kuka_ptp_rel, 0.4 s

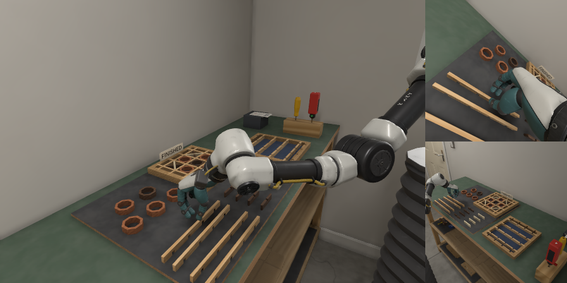R joints 45 -9 54 -35 -74 51, 655 -215 65, 0 0 -100, 73 -69 1, 12, tips 15 33 124, 23 61 125, 6 60 126, -10 40 66, -21 39 59. Torso joints 396. Base. Camera 713 314 469, -19 -91 -36, -98 21 -2

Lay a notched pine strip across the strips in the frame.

PTP_REL {A1 -0.35, A2 0.80, A3 -1.61, A4 0.30, A5 1.62, A6 1.17}
GRIP(12.9)
